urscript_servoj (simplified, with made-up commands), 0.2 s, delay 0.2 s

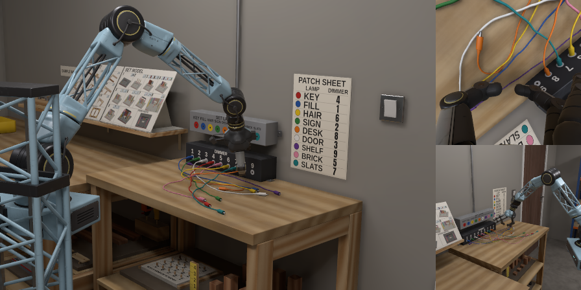R joints 14 34 -26 98 42 40 -85, 732 -370 74, 36 0 -93, 87 36 34, 22, tips 0 -24 158, 30 125 157, 0 22 160, -30 125 156. Torso joints 409. Base. Camera -1297 -1089 573, 91 37 -19, 38 -93 1
servoj([0.2478, 0.5922, -0.4471, 1.7093, 0.7331, 0.6972, -1.4900])
rq_move(217)
set_thumb([0.000, -0.024, 0.158])
set_index([0.030, 0.125, 0.157])
set_middle([0.000, 0.022, 0.160])
set_ring([-0.030, 0.125, 0.156])
set_torso([0.409])
set_base([0.000, 0.000, 0.0000])

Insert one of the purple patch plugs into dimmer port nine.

servoj([0.0020, 0.6966, -0.8118, 1.6519, 0.5622, 0.7837, -0.8276])
set_index([0.030, 0.125, 0.156])
set_ring([-0.030, 0.126, 0.156])
set_base([0.000, 0.000, -0.0001])
